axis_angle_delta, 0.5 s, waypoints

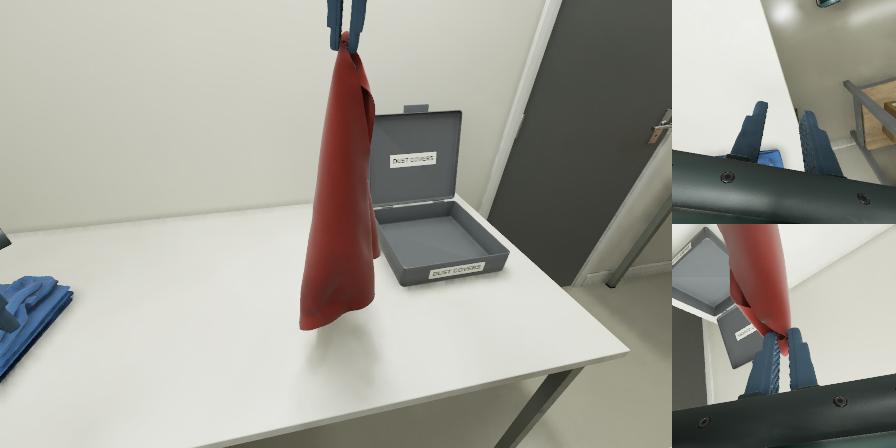R 518 -110 1373, 61 -9 -79, 31 94 14, 10. L 343 273 1150, -1 0 -100, -87 50 1, 32. Base. Head -11 34. Camera 116 -17 1390, 81 -16 -57, -20 -98 0

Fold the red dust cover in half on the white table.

right position: -0.9 1.3 0.2; rotation: 0.54 0.05 -0.84 18.0; gripper: 0.6
left position: 0.0 0.0 0.0
base: 0.0 0.0 0.0
head: -0.1 0.2
